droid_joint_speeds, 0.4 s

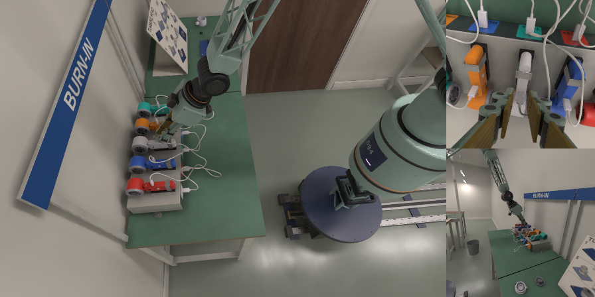R joints 7 45 111 -13 -13 7, 955 -91 169, 60 -2 -80, 1 100 -2, 24. Torso joints 193. Base. Camera 762 433 892, -4 -52 -85, -100 8 -1

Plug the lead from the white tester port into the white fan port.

[0.03, -0.24, 0.33, 0.02, -0.09, -0.05, 0.66, 0.000, 0.000, 0.000, 0.000]
